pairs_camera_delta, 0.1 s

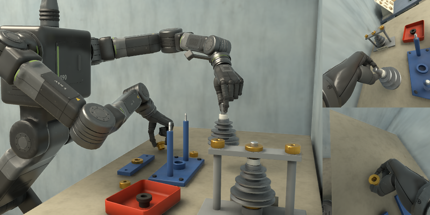R -2 130 1325, -1 97 26, 88 -11 45, 19, tips 15 23 124, 16 69 125, 7 45 63, -10 43 56, -22 42 51. L 192 1 1090, 2 100 6, -16 -6 99, 1, tips 17 -37 124, 16 -60 125, 7 -45 63, -10 -43 56, -22 -42 51. Base. Camera 1168, -1 -99 -15

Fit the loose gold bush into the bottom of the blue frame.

R: position x=+1 y=+1 z=-4 rotation rx=+9.2 ry=-0.3 rz=+4.7 grip=-15 thumb thumb_x=+1 thumb_y=+18 thumb_z=-4 index index_x=+2 index_y=-18 index_z=-5 middle middle_x=+0 middle_y=+0 middle_z=+0 ring ring_x=+0 ring_y=+0 ring_z=+0 little little_x=+0 little_y=+0 little_z=+0 | L: position x=-1 y=-7 z=-1 rotation rx=-0.1 ry=+0.0 rz=-0.1 grip=-1 thumb thumb_x=+5 thumb_y=-41 thumb_z=-25 index index_x=+9 index_y=+40 index_z=-25 middle middle_x=+0 middle_y=+0 middle_z=+0 ring ring_x=+0 ring_y=+0 ring_z=+0 little little_x=+0 little_y=+0 little_z=+0
